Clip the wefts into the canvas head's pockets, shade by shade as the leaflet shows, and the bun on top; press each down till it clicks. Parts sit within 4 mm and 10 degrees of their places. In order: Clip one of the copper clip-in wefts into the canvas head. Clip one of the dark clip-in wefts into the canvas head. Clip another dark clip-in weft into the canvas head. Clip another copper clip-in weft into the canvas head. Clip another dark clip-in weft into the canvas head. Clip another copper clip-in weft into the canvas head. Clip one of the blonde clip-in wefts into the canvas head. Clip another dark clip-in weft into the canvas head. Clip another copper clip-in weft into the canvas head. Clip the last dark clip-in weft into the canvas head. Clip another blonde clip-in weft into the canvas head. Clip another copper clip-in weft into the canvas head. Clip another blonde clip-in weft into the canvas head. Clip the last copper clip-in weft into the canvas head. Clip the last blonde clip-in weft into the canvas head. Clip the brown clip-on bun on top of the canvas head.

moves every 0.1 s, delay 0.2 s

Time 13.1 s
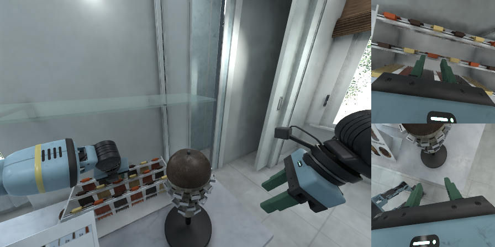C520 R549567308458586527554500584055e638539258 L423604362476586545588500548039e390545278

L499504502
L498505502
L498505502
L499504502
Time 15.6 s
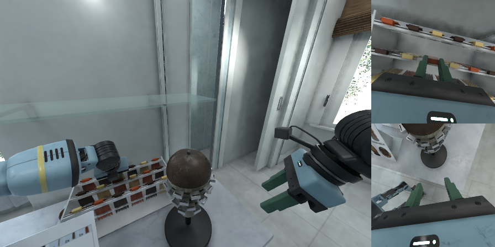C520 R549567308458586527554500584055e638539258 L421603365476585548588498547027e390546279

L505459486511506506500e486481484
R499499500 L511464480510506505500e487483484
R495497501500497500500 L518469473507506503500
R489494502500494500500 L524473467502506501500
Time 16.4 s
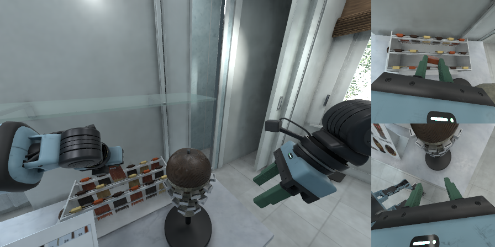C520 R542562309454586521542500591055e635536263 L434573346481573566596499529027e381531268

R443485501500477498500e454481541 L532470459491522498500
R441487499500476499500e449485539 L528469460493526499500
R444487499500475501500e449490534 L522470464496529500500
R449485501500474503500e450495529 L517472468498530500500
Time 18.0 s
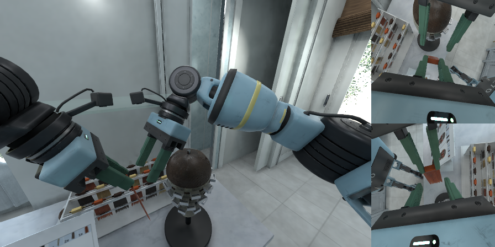C520 R478549309457583464437501578055e569529301 L471549304542583536565500424027e378524260

R500500500
hold
hold
R498505497
R495510495
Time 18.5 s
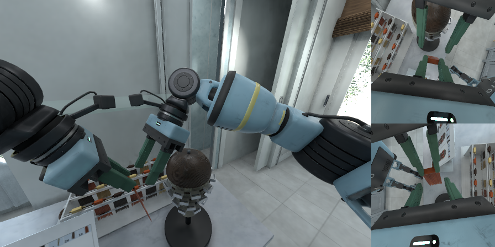C520 R478550309457583464437500578055e569530301 L471549304542583536564500423027e378524260

R494513494
R494513494
R494512495e500501500
R495509496e499500500
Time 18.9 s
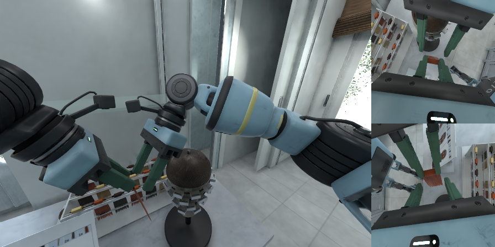C520 R476553307457583464437500578055e568532302 L471549304542583536564500423027e378524260

R497506497
R498504498
hold
hold
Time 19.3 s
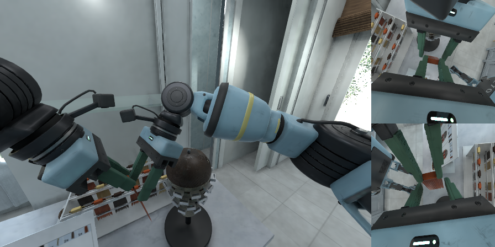C520 R474557305457583464437500578055e568532302 L471549303542583536564500423027e378524260

R500500500500500500479
hold
hold
hold
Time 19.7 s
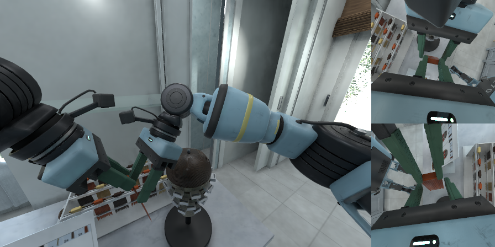C520 R474558305457583464437500578050e568532302 L471549303542583536564500423027e378524260

hold
hold
L500500500500500500514
L500500500500500500512
hold
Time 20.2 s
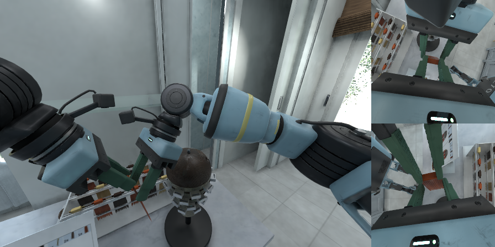C520 R474558305457583464437500578045e568532302 L471549303542583536564500423034e378524260

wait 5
R502502501 L498497499
R505504504 L495493498500499500500
R510507506501502500500 L490490499499496501500
R516511508501505499500 L484489502498492502500
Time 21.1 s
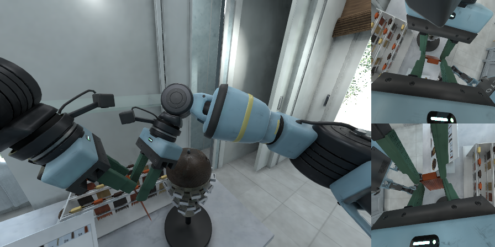C520 R474558305457583464437500578045e568533302 L471548303542583536564500423039e378524260

R520514507500509499500 L479494508498489502500e496496492
R520514503500512499500 L477503514498486502500e495498492
R519514498500514499500 L478515520499484501500e495503495
R519514495500516499500 L480528525501483500500
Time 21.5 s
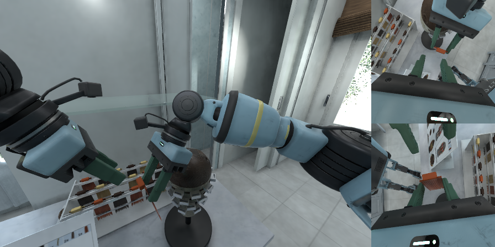C520 R481563308454583470445500584045e579535301 L463545305536585539574500432039e376522256

R519514494501517500500 L482539530502483499500
R519515493500517499500 L484546534503484498500
R518515493500517499500e527495489 L485548537504483498500
R517515494500517499500 L484548539504481499500
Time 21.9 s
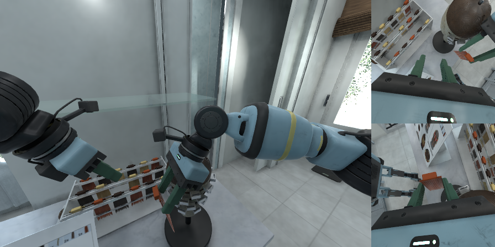C520 R490570306449584482467500594045e593536298 L455558317526584547588500453039e374529257

R514515496500517499500 L486543540501479500500
R511516499500517498500 L488539541498476501500e519508526
R508513501500516498500 L493530540494475501500e528502531
R507512500500516498500 L499523537490474500500e536500535
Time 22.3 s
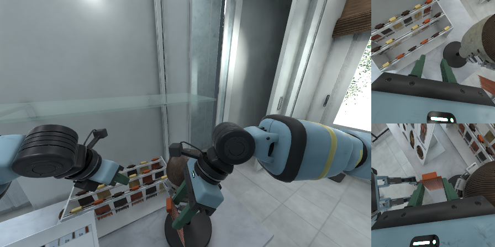C520 R496576304447585494490500599045e600535295 L449577332514583554597499476039e376535263

R507511500500514498500 L508516532487475499500
R506510500500512499500 L518511528484477498500
R506510499500510500500 L524511522484480497500
R505507500500508500500 L526511518487483496500
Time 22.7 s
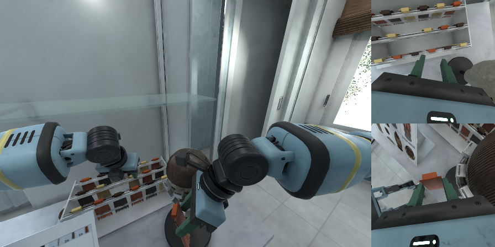C520 R499581304450586507513500599045e603533293 L448587348495590544599498514039e390536277

R504505500500505500500 L522514515490486497500
R502503500500503500500 L517518514493489497500
R501502499500502500500 L512521513496493498500
L506523511498495499500
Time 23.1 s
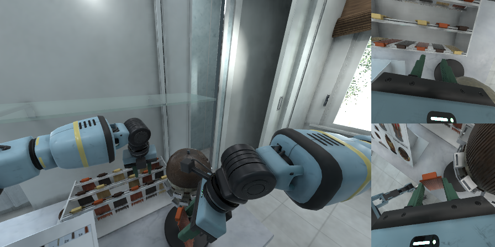C520 R501585304451586513525500597045e604533292 L457593357491597522592499540039e410539289

R500500500 L502519508499497499500
L501513505
L500507502
hold
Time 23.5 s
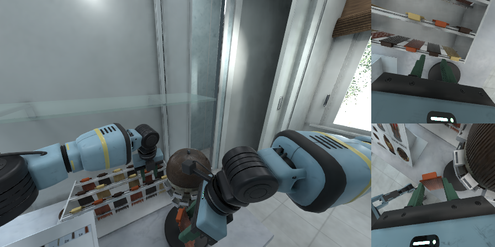C520 R501585304451586514527500596045e604533292 L461602361492598516588499548039e418545292

hold
L500500500
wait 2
R502502500500502500500e500495498 L499507501
R504504501500504500500e502497498 L498514502e502504502
